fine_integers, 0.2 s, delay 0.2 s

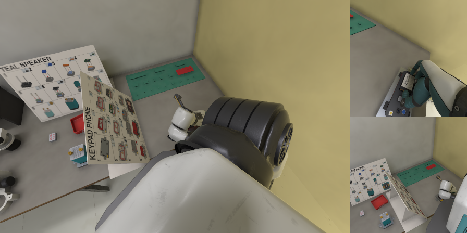R 179 -391 29, 19 -7 -98, -46 -89 -2, 32, tips 16 15 109, 16 78 108, 7 44 64, -10 42 57, -22 41 52. Base. Head -50 60. Camera 31 -55 684, 32 -38 -87, -76 -64 0
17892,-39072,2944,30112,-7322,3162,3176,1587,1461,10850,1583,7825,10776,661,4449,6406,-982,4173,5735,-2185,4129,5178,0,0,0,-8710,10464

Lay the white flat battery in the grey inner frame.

17855,-39113,2553,30132,-7339,3101,1625,1584,1948,10773,1699,7370,10639,662,4457,6408,-989,4188,5724,-2124,4047,5235,0,0,1,-8709,10450
